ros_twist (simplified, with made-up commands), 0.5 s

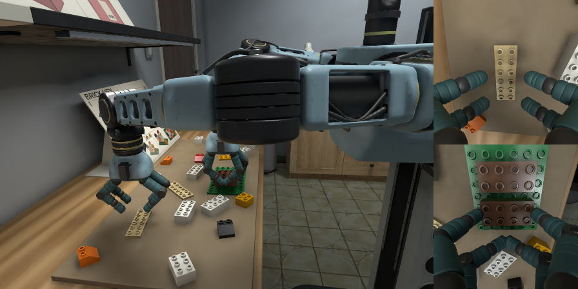R 397 71 848, 0 -2 -100, -100 -4 0, 56, tips 19 -34 130, 19 38 131, -19 5 124, -19 -4 123. L 559 234 847, 0 0 -100, -99 -17 0, 38, tips 19 27 111, 19 -27 112, -19 -27 112, -19 27 112. Base. Camera 285 691 1157, 19 -93 -32, -98 -19 -4

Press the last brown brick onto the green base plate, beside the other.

right_twist: {linear: {x: 0.001, y: -0.007, z: -0.016}, angular: {x: -0.04, y: -0.04, z: -0.01}}
right_gripper: {position: 0.041}
right_thumb: {thumb_x: 0.000, thumb_y: 0.000, thumb_z: 0.000}
right_index: {index_x: 0.000, index_y: 0.000, index_z: 0.000}
right_middle: {middle_x: 0.000, middle_y: 0.000, middle_z: 0.000}
right_ring: {ring_x: 0.000, ring_y: 0.000, ring_z: 0.000}
left_twist: {linear: {x: -0.002, y: 0.005, z: -0.073}, angular: {x: 0.00, y: 0.00, z: 0.00}}
left_gripper: {position: 0.038}
left_thumb: {thumb_x: 0.000, thumb_y: 0.000, thumb_z: 0.000}
left_index: {index_x: 0.000, index_y: 0.000, index_z: 0.000}
left_middle: {middle_x: 0.000, middle_y: 0.000, middle_z: 0.000}
left_ring: {ring_x: 0.000, ring_y: 0.000, ring_z: 0.000}
cmd_vel: {linear: {x: 0.000, y: 0.000}, angular: {z: 0.000}}
